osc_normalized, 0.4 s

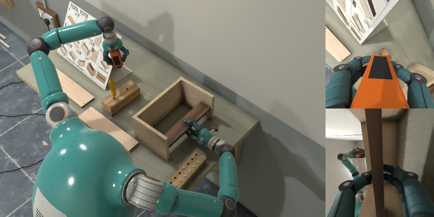R 512 -28 80, -1 100 1, 0 1 -100, 11, tips 0 -15 144, 12 13 146, -12 13 146. L 500 387 224, 15 1 -99, 77 -63 11, 35, tips 0 26 145, 12 -26 146, -12 -26 146. Base. Camera -421 -826 1605, 46 46 -76, 68 -73 -3

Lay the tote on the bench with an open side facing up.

[0.002, 0.102, -0.011, 0.000, 0.000, 0.000, 1.00, 0.000, 0.000, 0.000, 0.000, 0.000, 0.000, 0.000, 0.000, 0.000, 0.000, 0.000, 0.000, 0.000, 0.000, 0.000, 0.68, 0.000, 0.000, 0.000, 0.000, 0.000, 0.000, 0.000, 0.000, 0.000, 0.000, 0.000, 0.000]
